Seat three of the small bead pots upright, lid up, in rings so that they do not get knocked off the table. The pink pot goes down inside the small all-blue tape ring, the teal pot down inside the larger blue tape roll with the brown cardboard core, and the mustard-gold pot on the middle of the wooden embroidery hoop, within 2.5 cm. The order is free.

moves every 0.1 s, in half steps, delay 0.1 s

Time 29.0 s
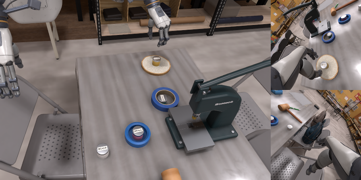C546 R424599353501600499525499403096t515488623i521606624m504606625r487607622l472604602e350561388 L529620444500600501436500577047t515484624i524423625m506422626r490460565l478461559e484599514

hold
hold
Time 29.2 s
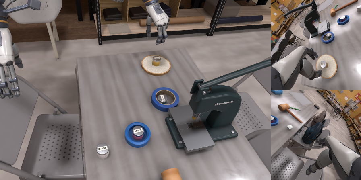C546 R424599353500600499525499403096t515488623i521606624m504606625r487607622l472604602e350561388 L528618444500600501436500577047t515484624i524423625m506422626r490460565l478461559e483599515

hold
L500500500
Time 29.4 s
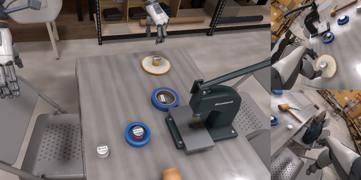C546 R424599353500600499525499403096t515488623i521606624m504606625r487607622l472604602e350561388 L528618444500600501436499577047t515484624i524423625m506422626r490460565l478461559e484599515

hold
hold
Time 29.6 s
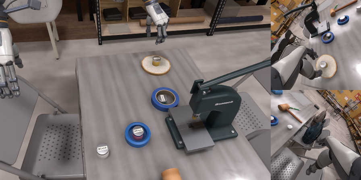C546 R424599353500600499525499403096t515488623i521606624m504606625r487607622l472604602e350561388 L528618444500600501436499577047t515484624i524423625m506422626r490460565l478461559e484599515

hold
hold
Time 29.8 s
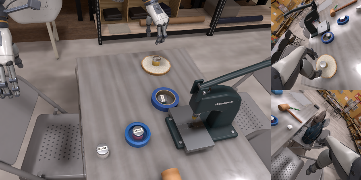C546 R424599353500600499525499403096t515488623i521606624m504606625r487607622l472604602e350561388 L528618444500600501436499577047t515484624i524423625m506422626r490460565l478461559e484599515

hold
hold
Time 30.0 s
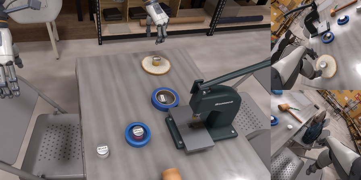C546 R424599353500600499525499403096t515488623i521606624m504606625r487607622l472604602e350561388 L528618444500600501436499577047t515484624i524423625m506422626r490460565l478461559e484599515

done
